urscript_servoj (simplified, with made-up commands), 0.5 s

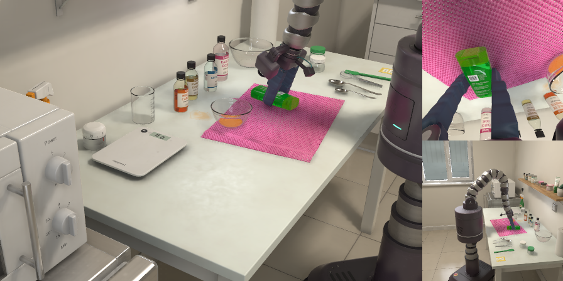R joints 41 17 -5 33 -1 -6 22, 386 -326 771, 19 -25 -95, 80 60 1, 64. Torso joints 217. Camera 955 1206 1495, -21 -85 -48, -97 23 3
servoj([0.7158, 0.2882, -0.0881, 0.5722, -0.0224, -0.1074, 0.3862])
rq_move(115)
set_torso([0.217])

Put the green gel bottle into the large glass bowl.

servoj([0.7015, 0.2431, -0.0958, 0.5975, -0.0196, -0.1161, 0.4002])
rq_move(132)
